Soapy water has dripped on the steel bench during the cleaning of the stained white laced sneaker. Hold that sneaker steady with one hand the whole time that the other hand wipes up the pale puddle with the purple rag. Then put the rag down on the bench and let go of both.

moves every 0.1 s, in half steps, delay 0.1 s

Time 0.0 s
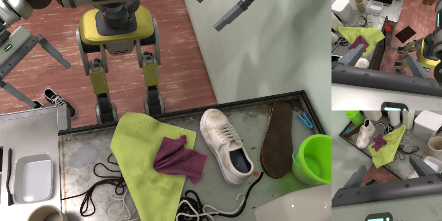C563 R441643337566565463446508417110e358661372 L533631384433568470472514595110e594635455

hold
R504502498 L502504494500496500500
R512508497500500500495 L505510486502490501500
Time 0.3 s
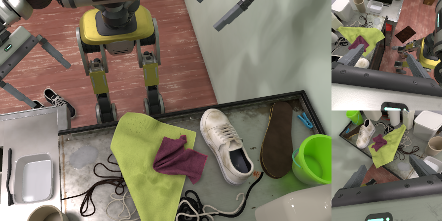C563 R441643337566565463446508417110e358661372 L533631384434568470471514595110e594635455

R523514493500502503500 L507520475504482501500
R533520490502502504495 L510530465504474501500
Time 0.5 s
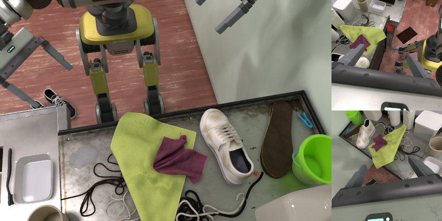C563 R443644336566566463445508417105e359661371 L534633382435568467466513593110e594636454

R542524485502502504500 L514536455504470501500
R550530481502504504495 L517538452506466499500
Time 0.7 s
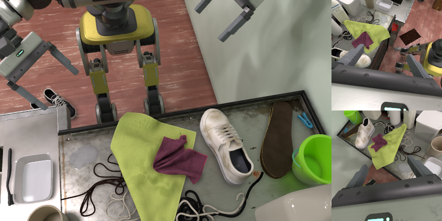C563 R447647335565567463445508417100e362661368 L535636377438569461457511589110e594637454

R558534481501504506500 L517540450506464499500
R559536483501504506495 L517540450506462502500
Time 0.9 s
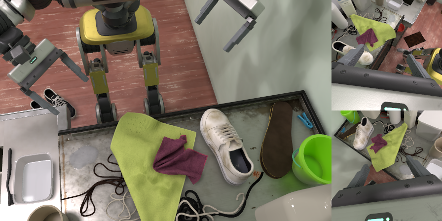C563 R453650333563569463443508418095e366662365 L537641372444570455445509583110e594637454

R560534481501504506500 L518540451506462502500
R559534480502504504495 L518540451506464499500
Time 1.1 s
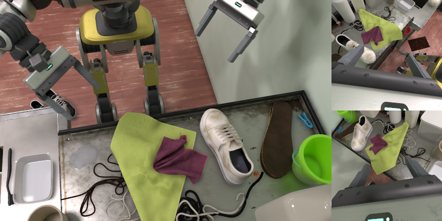C563 R460654331560570462442506419090e372663361 L539645366451571449433507574110e594637453

R559536480502504504500 L517542452506464499500
R559536480501504506495 L517540452506464502500
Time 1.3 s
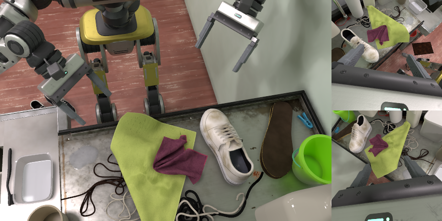C563 R467658329559572462441506420085e377664358 L541650361458572445424505565110e594633453

R560536481501504506500 L520540452506464502500
R560536481501502506494 L520540452506462499500
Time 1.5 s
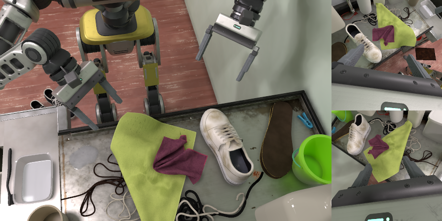C563 R473662326556573461439505421080e383665355 L543655355465573441415503553110e593628452

R558536481502502504500 L517540452506462499500
R558534481502504504495 L517540452504464501500
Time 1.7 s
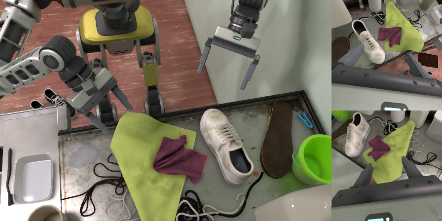C563 R480666324554574461439504421074e389666353 L545659350475575438409502541110e590620450

R560534481501504506500 L518540454506464502500e468438450
R560534481501504506495 L520540455506462502500e463442440
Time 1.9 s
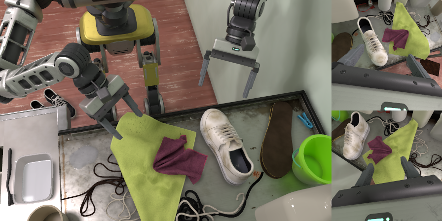C563 R487670322552576461437504422069e395666352 L547664345483576437404501528110e587612445

R559536480502504504500 L518540454506462499500
R559536480502504504495 L518540454506464499500e460458428
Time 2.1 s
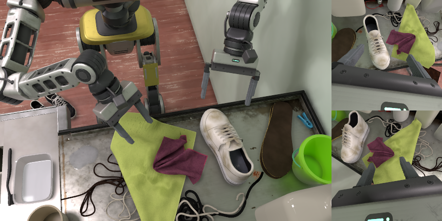C563 R494674320550577461436503423064e402667350 L549669340492577437401500513110e583605439

R558534481501504506500 L517540455506464502500e477490429
R556532483501504506497 L519540456506462502500e490512431
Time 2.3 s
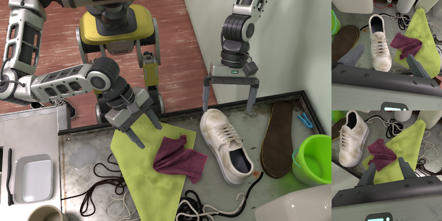C563 R500678318548579461435502424059e408667350 L551673334500579439400500500110e578600430

R549530485502502504500 L519538459504464501500e492520435
R541524486500502503500 L517534462504468501500e493522441
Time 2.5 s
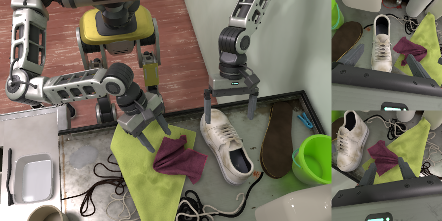C563 R506682316546580461434501425056e415667350 L553678330508580441401500486110e577601422

R530518491500502503500 L512528471504474501500e494520452
R522512494 L508520481502482501500e495516468
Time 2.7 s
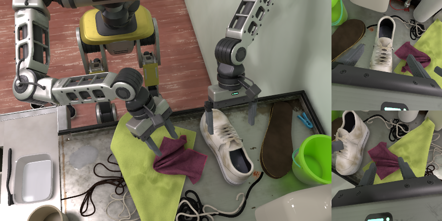C563 R510685315544581461433500426056e419667350 L555681325515582444403500474110e576604416

R512506497 L504510488500490500500e498510483
hold
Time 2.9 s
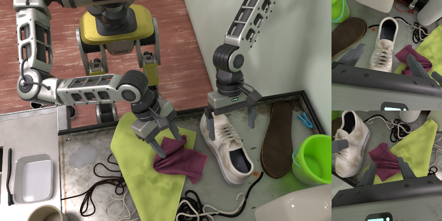C563 R513686314544581461433500426056e422666350 L555683324518582445405500469110e575606412

L500500500
hold
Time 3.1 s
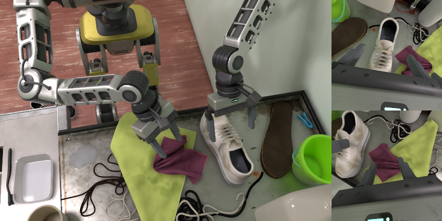C563 R513686314544581461433500426056e423666350 L555683323518582446405500468110e575606411

hold
R502510497 L502508501e507510501
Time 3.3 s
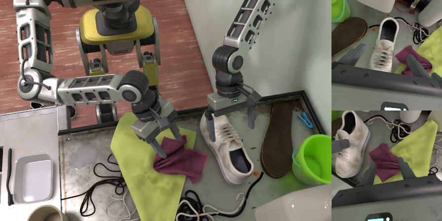C563 R513686314544581461433500426056e422666350 L555683323518582446405500468110e575606411

R506526495 L503522502500504500500e517526498
R513546493 L503538502e518530494
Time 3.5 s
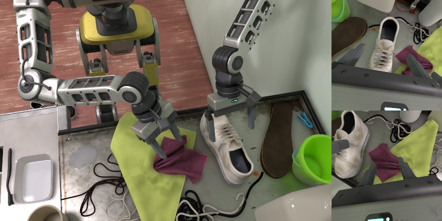C563 R513687314544581461433500426056e423667351 L555685324518582445405500468110e576607411

R519560489 L502548501500502500500e510528487
R516566489 L500552500500502500500
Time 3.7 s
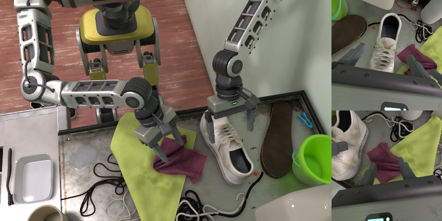C563 R515693313544581461433500426056e423669351 L556689324517582445405500470110e578611410

R509562492 L500554500
R505550496 L500546500
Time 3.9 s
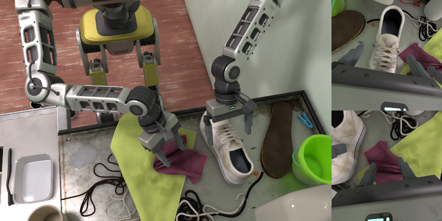C563 R516701311544581461433500426056e425672352 L556695324517582445404500470110e578613408

R502542497 L500536500
R501526498 L500522500
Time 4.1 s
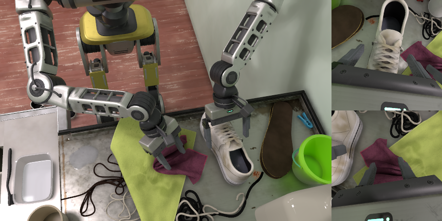C563 R517706311544581461433500426056e425675353 L556700324517582445404500470110e578616406

hold
hold
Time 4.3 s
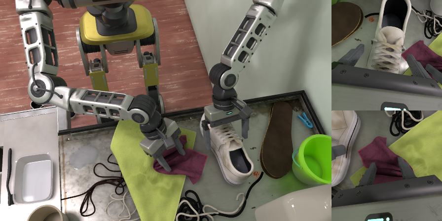C563 R517708311544581461433500426056e425676354 L556702324517582445404500470110e578617405

hold
hold
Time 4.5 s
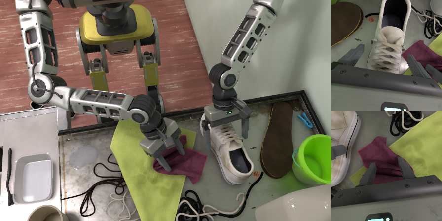C563 R517708311544581461433500426056e425676354 L556702324517582445404500470110e578617405

R500502500
R500506500
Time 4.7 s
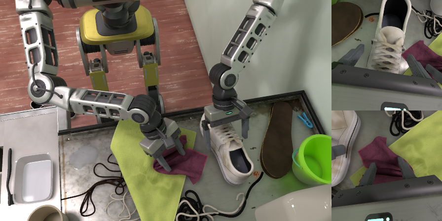C563 R517708311544581461433500426056e425676354 L556702324517582445404500470110e578617405

R500510500
R500510500
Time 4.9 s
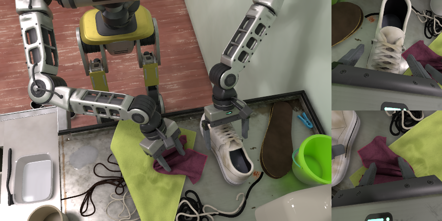C563 R517709311544581461433500426056e425676354 L556702324517582445404500470110e578617405

R500512500500500500497
R500512500
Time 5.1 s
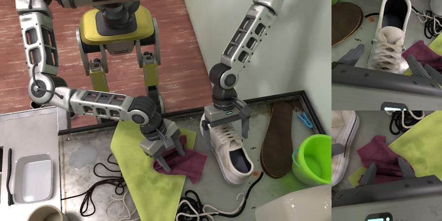C563 R517710311544581461433500426056e425677354 L556702324517582445404500470110e578617405

R500512500
R500512500
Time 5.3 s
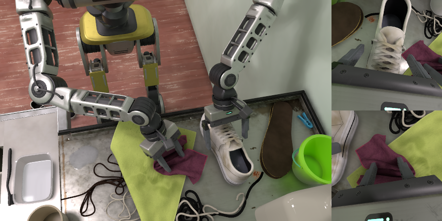C563 R517711311544581461433500426053e425677355 L556702324517582445404500470110e578617405

R500512500
R500500500500500500500
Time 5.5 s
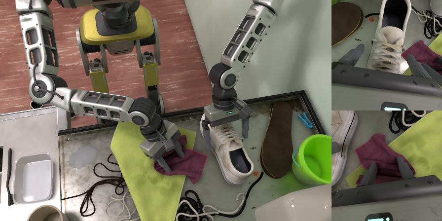C563 R517712311544580460433500426053e425678355 L556702324517582445404500470110e578617405

hold
R500502500502500501503
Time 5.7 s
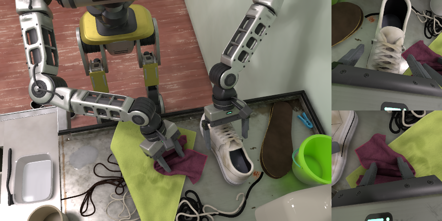C563 R517712311544580460433500426053e425678355 L556702324517582445404500470110e578617405

hold
hold
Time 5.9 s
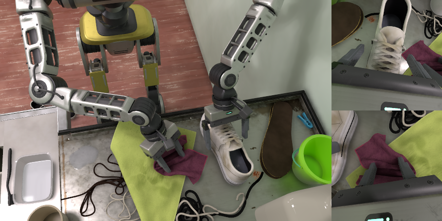C563 R517712311544581460433500426056e425678355 L556702324517582445404500470110e578617405

hold
R500500500500502500497 L500500500500500500460
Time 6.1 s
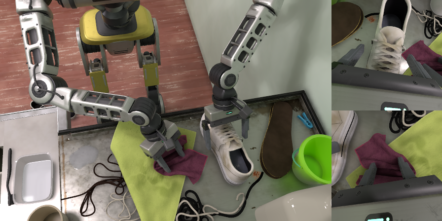C563 R517712311544581460433500426056e425678355 L556702324517582445404500470110e578617405

R500498500 L500500500500500500460
R500496500501500498490 L500500500500500500460
